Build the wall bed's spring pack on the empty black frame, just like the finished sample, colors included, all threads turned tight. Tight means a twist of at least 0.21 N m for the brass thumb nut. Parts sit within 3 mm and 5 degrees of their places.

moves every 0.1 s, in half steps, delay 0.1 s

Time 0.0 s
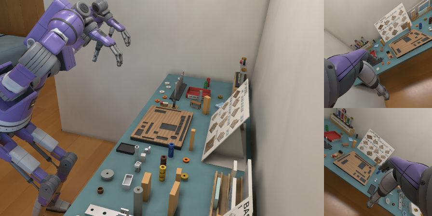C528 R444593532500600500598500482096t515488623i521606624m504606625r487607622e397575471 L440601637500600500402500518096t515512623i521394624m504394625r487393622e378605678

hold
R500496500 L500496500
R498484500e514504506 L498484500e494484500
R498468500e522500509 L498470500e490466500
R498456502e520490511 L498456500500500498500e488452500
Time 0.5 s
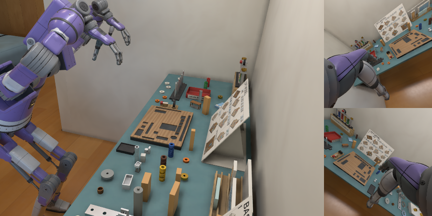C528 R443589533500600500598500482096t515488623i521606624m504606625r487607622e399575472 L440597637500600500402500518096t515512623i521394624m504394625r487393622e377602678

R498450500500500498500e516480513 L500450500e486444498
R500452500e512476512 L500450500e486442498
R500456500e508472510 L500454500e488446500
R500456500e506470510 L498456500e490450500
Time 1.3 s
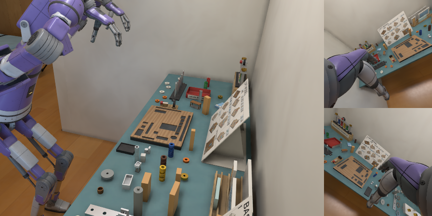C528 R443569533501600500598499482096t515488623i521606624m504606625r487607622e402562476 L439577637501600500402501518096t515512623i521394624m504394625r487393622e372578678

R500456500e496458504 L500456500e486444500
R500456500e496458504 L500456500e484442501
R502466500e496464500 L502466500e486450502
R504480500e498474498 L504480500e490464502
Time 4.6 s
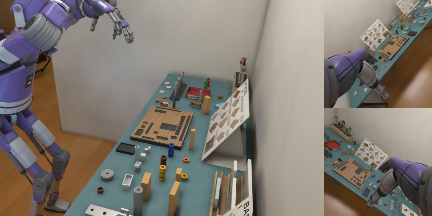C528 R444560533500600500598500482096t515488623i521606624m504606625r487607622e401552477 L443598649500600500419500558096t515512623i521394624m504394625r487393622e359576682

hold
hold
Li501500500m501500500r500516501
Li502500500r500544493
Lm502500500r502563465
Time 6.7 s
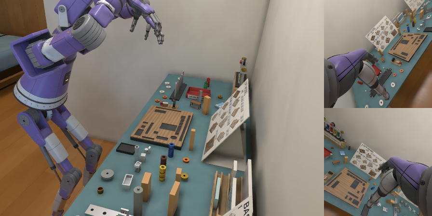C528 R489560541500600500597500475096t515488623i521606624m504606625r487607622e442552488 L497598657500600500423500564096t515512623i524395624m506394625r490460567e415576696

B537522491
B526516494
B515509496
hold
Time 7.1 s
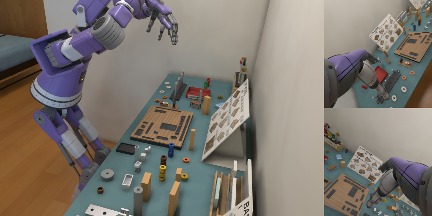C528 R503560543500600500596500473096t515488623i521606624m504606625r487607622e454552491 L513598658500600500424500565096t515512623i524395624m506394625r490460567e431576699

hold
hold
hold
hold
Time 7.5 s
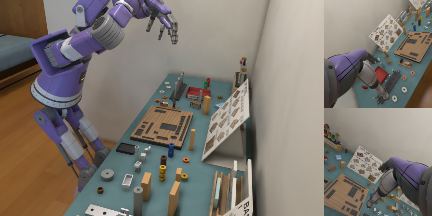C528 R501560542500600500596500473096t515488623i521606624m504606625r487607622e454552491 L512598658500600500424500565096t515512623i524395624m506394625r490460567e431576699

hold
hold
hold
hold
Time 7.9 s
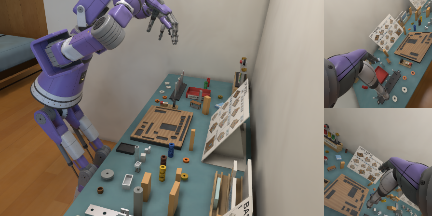C528 R502560542500600500596500473096t515488623i521606624m504606625r487607622e454552491 L512598658500600500424500565096t515512623i524395624m506394625r490460567e431576699

L502512504500502500500t500498500i500504501m500502500
L504526508500506500500t500493501i500510501m500507500
L506548514500512500500t500489501i500514501m500512500
L511570520500518500500t500485501i500512500m500512500
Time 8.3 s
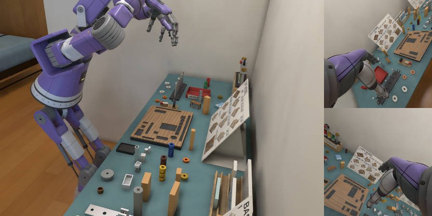C528 R502560542500600500596500473096t515488623i521606624m504606625r487607622e454552491 L513603659500600500427500569089t515506624i524405626m506400625r490460567e430575699

L515592526500522500500t500487500i500511500m500512500
L515608532500526500500t500488500i500511500m500512500
L517616533500528500500t500487500i500512500m500512500
L517618535500528500500t500493500i500504500m500511500
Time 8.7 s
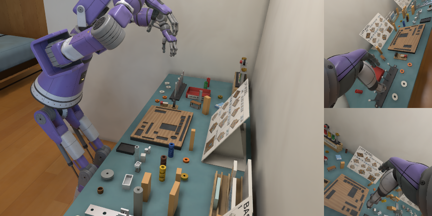C528 R502560542500600500596500473096t515488623i521606624m504606625r487607622e454552491 L516625666500600500441500581058t515490624i524419626m506416625r490460567e432578699

L517616533500528500500t500496500i500504500m500505500
L517614533500528498500t500497500i500502500m500504500
L517616531502528498500t500497500i500503500r500500499
L517612531502528500500t501485498i499509499m500508498r500500497
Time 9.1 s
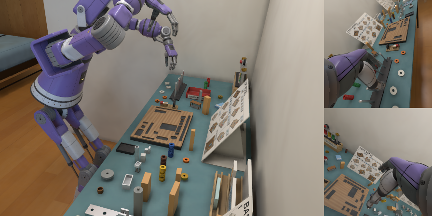C528 R502560543500600500596500473096t515488623i521606624m504606625r487607622e454552491 L520649673500600499459501591047t515484624i524423626m506422625r490460567e442584697

L515600528502524500500t500499500i500502500m500501500r500500499
L511582524502520500500i500499500
L507558518502514498500
L504536510500510498500r500500501
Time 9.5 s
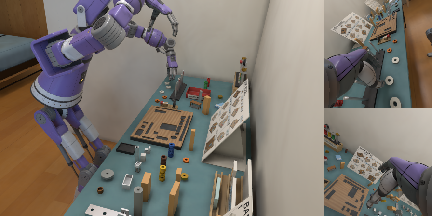C528 R502560543500600500596500473096t515488623i521606624m504606625r487607622e454552491 L522667678500600500473500596043t515482624i524424625m506424625r490460565e452592693

L502516506i500499500
L502504502
hold
hold
hold
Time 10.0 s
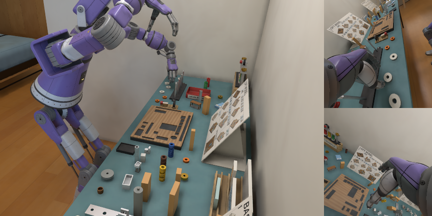C528 R502560542500600500596500473096t515488623i521606624m504606625r487607622e454552491 L522669678500600500475500597045t515483624i524423625m506424625r490460566e453594693

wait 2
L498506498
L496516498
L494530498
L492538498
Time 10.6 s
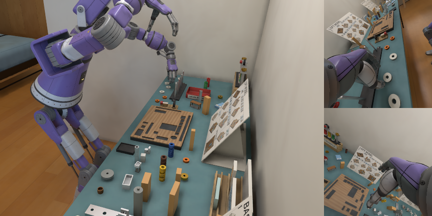C528 R502560542500600500596500473096t515488623i521606624m504606625r487607622e454552491 L522671678500600500475500597045t515483624i524423625m506424625r490460566e454595692

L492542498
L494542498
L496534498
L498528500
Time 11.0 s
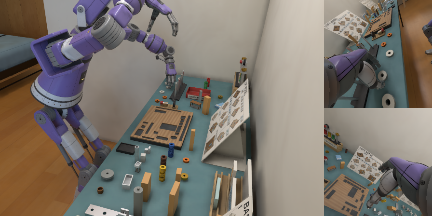C528 R502560543500600500596500473096t515488623i521606624m504606625r487607622e454552491 L521680678500600499475501597045t515483624i524423625m506424625r490460566e455598691

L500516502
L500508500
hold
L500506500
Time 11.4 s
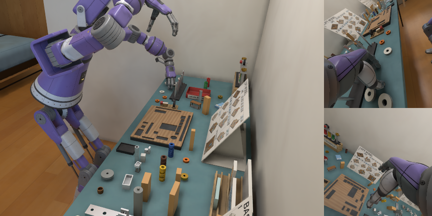C528 R502560542500600500596500473096t515488623i521606624m504606625r487607622e454552491 L521682678500600500475500597045t515483624i524424625m506424625r490460566e455599691

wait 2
L502496500
L508482502m501499500
L516454503500500500500
L522430505
L530408507
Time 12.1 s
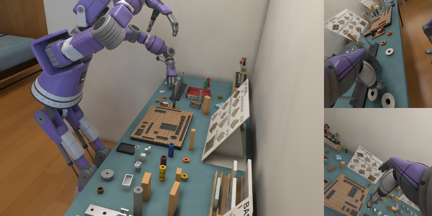C528 R502560543500600500596500473096t515488623i521606624m504606625r487607622e454552491 L523673678500600500475500597046t515483624i524423625m507423625r490460566e455596691

L534396509m499500500
L536388509
L534392509e526480491
L532402507
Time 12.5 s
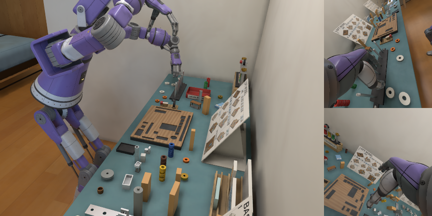C528 R502560543500600500596500473096t515488623i521606624m504606625r487607622e454552491 L530654680500600500475500597046t515483624i524423625m506423625r490460566e458592691

L526420505
L518444503
L512464504
L506484502
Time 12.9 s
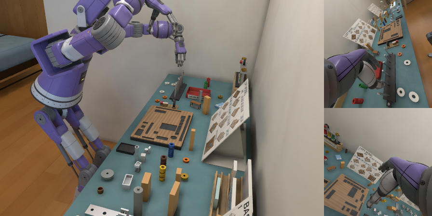C528 R502560542500600500596500473096t515488623i521606624m504606625r487607622e454552491 L535638681500600500475500597046t515483624i524423625m506423625r490460566e462590688

hold
hold
hold
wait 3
L494508494500496500500
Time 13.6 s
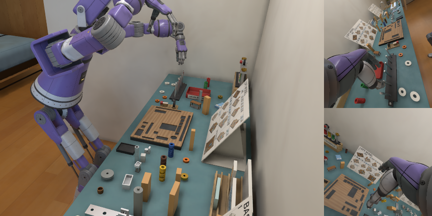C528 R502560542500600500596500473096t515488623i521606624m504606625r487607622e454553491 L535637682500600500475500597046t515483624i524423625m506423625r490460566e462590688

L486518486500488500500
L473534477500476500500
L463546469500466500500
L449562458500454500500
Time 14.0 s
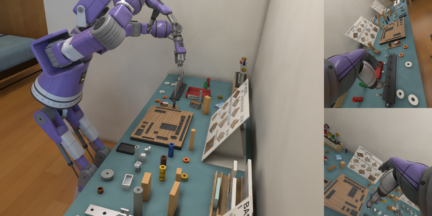C528 R502560543500600500596500473096t515488623i521606624m504606625r487607622e454553491 L531642678500600501463500593046t515483624i524423625m506423625r490460566e452589694

L440572450500448500500
L436576446498446500500
L438576446498446500500
L445566454498452498500
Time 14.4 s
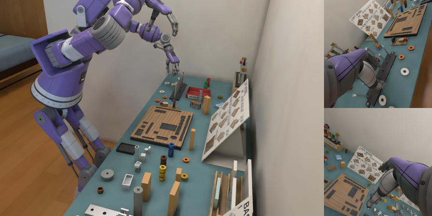C528 R502560542500600500596500473096t515488623i521606624m504606625r487607622e454553491 L519657668499600501432499573046t515483624i524423625m506423625r490460566e437582698

L453556459500460498500
L467538469500472500500
L481522479498482500500
L492510490
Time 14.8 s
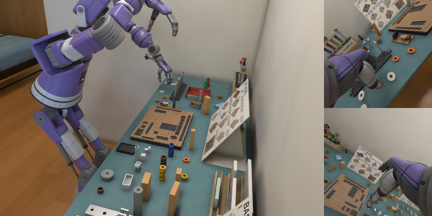C528 R502560542500600500596500473096t515488623i521606624m504606625r487607622e454552491 L511668660500600501415499553046t515483624i524423625m506423625r490460566e435578698

hold
hold
hold
hold
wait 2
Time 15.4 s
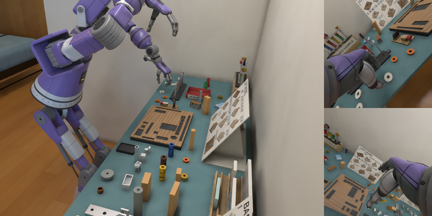C528 R502560542500600500596500473096t515488623i521606624m504606625r487607622e454553491 L510668659500600500414500551046t515483624i524423625m506423625r490460566e435578698

L498510496
L496520494
L496534492
L494544490
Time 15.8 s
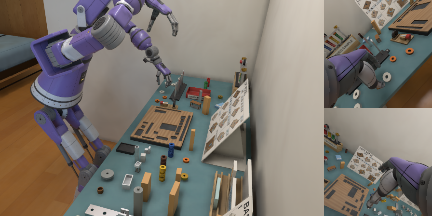C528 R502560542500600500596500473096t515488623i521606624m504606625r487607622e454552491 L510672658500600500414500551046t515483624i524423625m506423625r490460566e437580698

L494546492
L498540496
L500530498
L500518500
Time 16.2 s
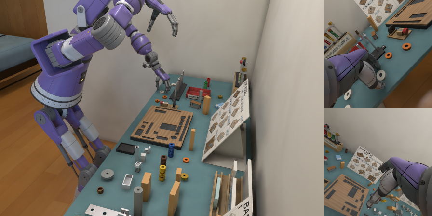C528 R502560542500600500596500473096t515488623i521606624m504606625r487607622e454553491 L509681657500600500414500551046t515483624i524423625m506423625r490460566e440584698

L500508502
hold
hold
Lt500497500i500503500m500503500
L500500500500502500500t500491500i500509500m500508500
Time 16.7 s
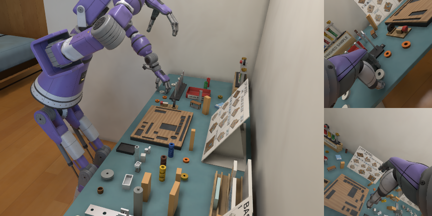C528 R502560542500600500596500473096t515488623i521606624m504606625r487607622e454553491 L509682657500600500414500551045t515483624i524424625m506423625r490460566e441585698

Lt500488500i500511500m500512500
L500500500500498500500t500490498i500505499m500504499r500500499
Lt502476493i499512497m500511496r500500497
Lt504463484i498518493m500516492
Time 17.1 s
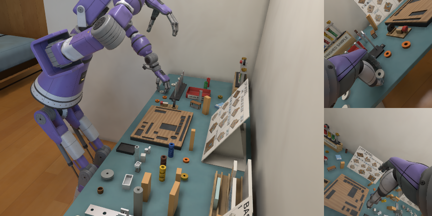C528 R502560542500600500596500473096t515488623i521606624m504606625r487607622e454553491 L509682657500600500414500551026t515472623i524431625m506432624r490460564e441585698

Lt505462483i497522493m499519492r500500497
Lt505463483i496523492m499519492r500500497
Lt505470488i496520494m500515495
Lt504476492i497517495m501511497r500500497
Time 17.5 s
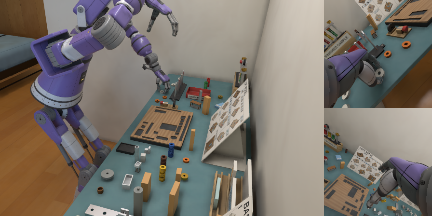C528 R502560542500600500596500473096t515488623i521606624m504606625r487607622e454553491 L509682657500600500414500551023t514471623i524431625m505434624r490460561e441585698

L500498500t503480493i498515496m501508497r500499497
L500490500t502482495i498512497m501507498
L500480500t502485496i498511497m501505498r500499497
L502464500t502487496r500499498
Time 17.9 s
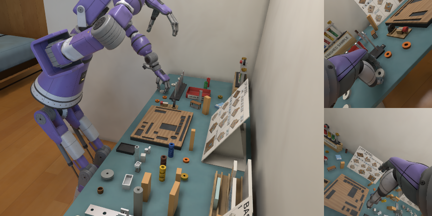C528 R502560543500600500596500473096t515488623i521606624m504606625r487607622e454553491 L509680657500600500414500551024t515472624i524432625m506434625r490459558e440583698

L506448504500498500500t502487496i499510497m500504498e476482505
L518436515500496500500t502486496r500499499
L533430527500492500500t502482495i498511497m500506498r500498499
L553432542500488500500t503478493i498513497m500508498
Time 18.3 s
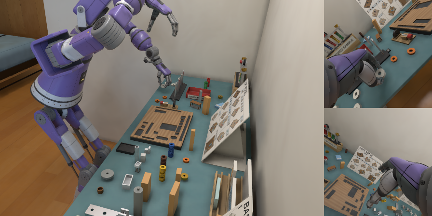C528 R502560542500600500596500473096t515488623i521606624m504606625r487607622e454553491 L513667660500600500412500548024t515472624i524432625m506434624r490458556e435579699

L568438556500486500500t503477492i498514496m500508497
L580444564498484500500t503476492i498515496m500509497
L586446569500482500500t503478493m500508497
L584452567500482500500t503476492i497516495m500509497
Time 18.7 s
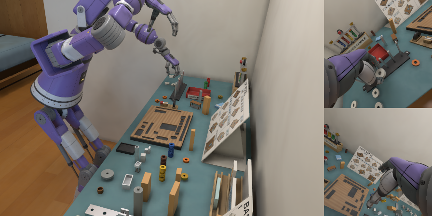C528 R502560543500600500596500473096t515488623i521606624m504606625r487607622e454553491 L531654675499600500407500536024t515472624i524432625m506435624r490456556e439582698

L576462562500482500500t503474491i497517495m499510497
L564476550500486498500t503473490
L545492537502490498500t503475491m500509497
L527502521t503477492i498516495m500507497
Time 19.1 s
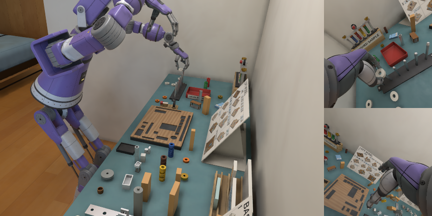C528 R502560543500600500596500473096t515488623i521606624m504606625r487607622e454553491 L542649684500600499404500528023t515472624i523432625m505435625r490456556e447587696

L512510510502496500500t502481494i499514496m501505497
Lt502487497i499511497m500503499
Lt502488497i499510497m501502499
hold
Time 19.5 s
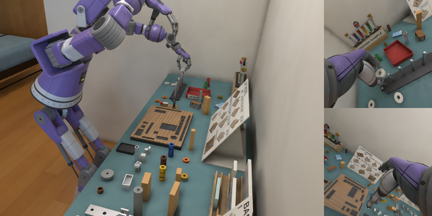C528 R502560542500600500596500473096t515488623i521606624m504606625r487607622e454553491 L543651685500600500404500527024t515473624i524432625m506435624r490456556e448588695

hold
Lt502486496m500503499
Lt502483495i498511497m500505498
Lt502482495i498512497
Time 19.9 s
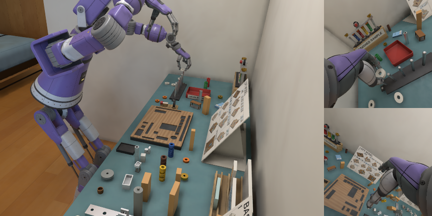C528 R502560542500600500596500473096t515488623i521606624m504606625r487607622e454553491 L543651685500600500404500527024t515472624i524432625m506435624r490456556e448588695

Lt502481495
Li498513497
hold
Lt502483495
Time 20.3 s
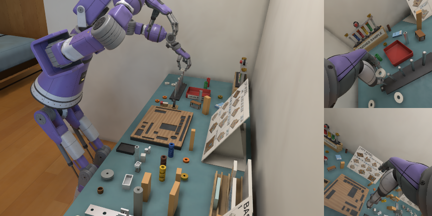C528 R502560542500600500596500473096t515488623i521606624m504606625r487607622e454553491 L543651685500600500404500527024t515471624i524432626m506435624r490456556e448588695

L498504496t503485495i498513496m500504499
L496508490t503486496i498512497
L495516484t502486496i498511497m500503500
L495520482
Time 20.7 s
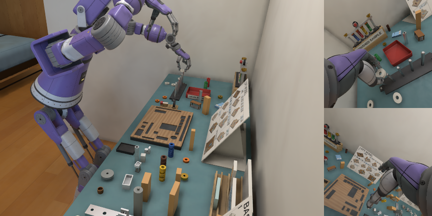C528 R502560542500600500596500473096t515488623i521606624m504606625r487607622e454553491 L543653683500600500404500527024t516472624i524432626m506435625r490456556e448588695

L496524486
L496524492t502486496
L498530496
L500540498t502487497i498510497
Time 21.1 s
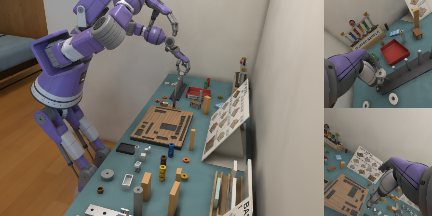C528 R502560542500600500596500473096t515488623i521606624m504606625r487607622e454553491 L542658681500600500404500527024t516472624i524432626m506435625r490456556e448589695

L500554500m500502499
L500562500
L500566500
L500564502
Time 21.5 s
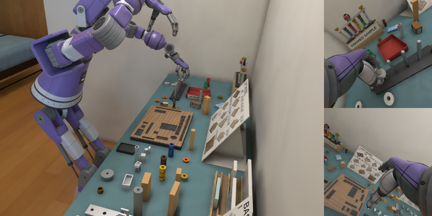C528 R502560543500600500596500473096t515488623i521606624m504606625r487607622e454553491 L542670681500600500404500527024t516472624i524432625m506434625r490456556e451593694

L500552500
L500538500t501486496i499511497m500503499
L500524500
L500514500
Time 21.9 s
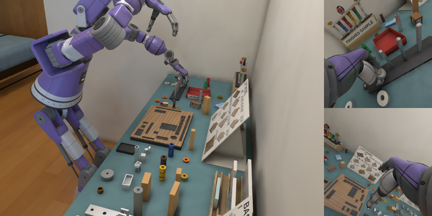C528 R502560542500600500596500473096t515488623i521606624m504606625r487607622e454553491 L542679681500600500404500527024t515472624i524432625m506434625r490456556e454597692

hold
hold
Lt503482495i498512497m500504499
Lt503480494i498513496m500505499
L500502500500502500500t502484495i498511497m500504499
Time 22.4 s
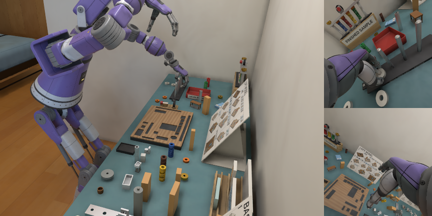C528 R502560542500600500596500473096t515488623i521606624m504606625r487607622e454553491 L542679681500600500404500527024t515472624i524432625m506435624r490456556e454597692

Lt501495499i499504499m500501500
L500502500500504500500t500501500i500499500m500499500
Lt500501500i500498500m500498500
L500502500500500500500t500502500i500498500m500498500
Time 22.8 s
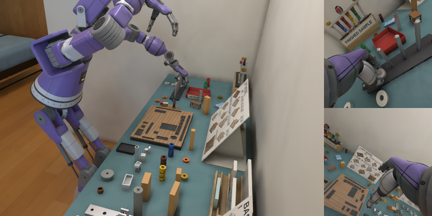C528 R502560542500600500596500473096t515488623i521606624m504606625r487607622e454553491 L542679681500600500404500529027t515474624i524431625m506434625r490456556e454597692

Lt500502500i500498500m500497500
L498500500500498500500t500507500i500495500m500494500r500501502
L498492500t500510500i500492500m500493500r500501505
L500482502500498500500t500510500i499494500m500494501r500501505
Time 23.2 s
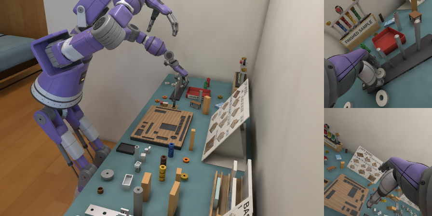C528 R502560542500600500596500473096t515488623i521606624m504606625r487607622e454553491 L542679681500600500404500528038t515479624i524425625m506428625r490457558e454597692

L502462500t500504500i499498500r500501505
L502446500t500500501i499501500r500501505
L500428500t500498500m500499500r500501504
L498418500i500501500r500501503
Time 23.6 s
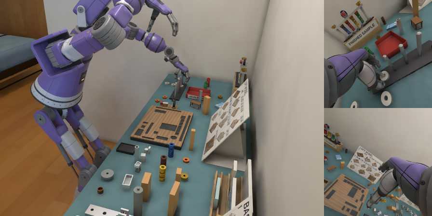C528 R502560542500600500596500473096t515488623i521606624m504606625r487607622e454553491 L542666681500600500404500527044t515483625i523424625m506425625r490459564e451592694

L492418502500496500500r500501502
L482428509500492500500t500501500i500499500m500499500
L460452515498484500500i500499500
L441474524498474500500e441458518
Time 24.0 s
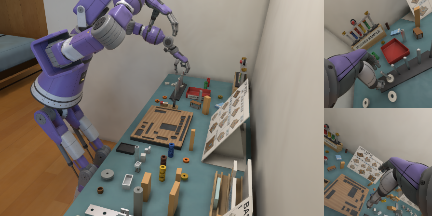C528 R502560542500600500596500473096t515488623i521606624m504606625r487607622e454553491 L538654683501600500402501521044t515483624i523423625m506424625r490460566e443584697

L417502535500464502500
L403518543500456500500
L403530541500452502500
L417530537498450500500
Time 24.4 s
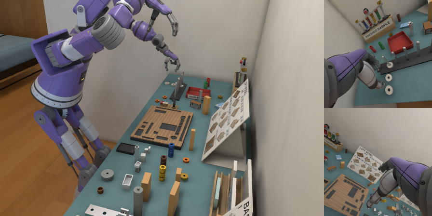C528 R502560543500600500596500473096t515488623i521606624m504606625r487607622e454552491 L519656691500600501400500491045t515483624i523423625m506423625r490460566e429574699

L445532528498450500500
L471534523498448502500
L501532516500448500500
L518532509502448500500
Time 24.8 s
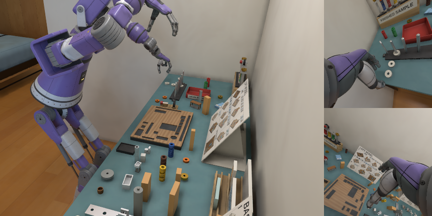C528 R502560543500600500596500473096t515488623i521606624m504606625r487607622e454552491 L512664696500600500413500451045t515483624i523423625m506423625r490460566e427575699

L526528505502454500500
L524522503500462500500
L516516503500474500500
L510510502500484500500
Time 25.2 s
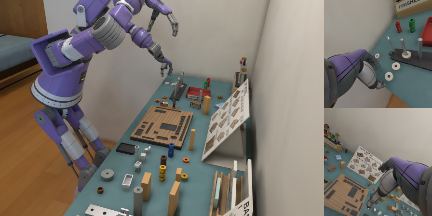C528 R502560542500600500596500473096t515488623i521606624m504606625r487607622e454552491 L516668697500600500427500432045t515483624i523423625m506423625r490460566e435581699

L504504502500492500500
L502502500
hold
hold
hold
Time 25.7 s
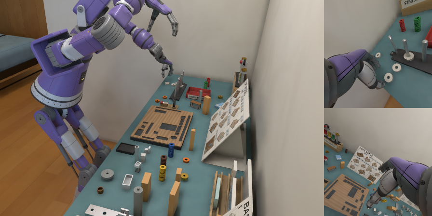C528 R502560542500600500596500473096t515488623i521606624m504606625r487607622e454552491 L517669697500600500428500430045t515483624i523423625m506423625r490460566e436582699

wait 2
L502508498
L504520496
L508534492
L508544492
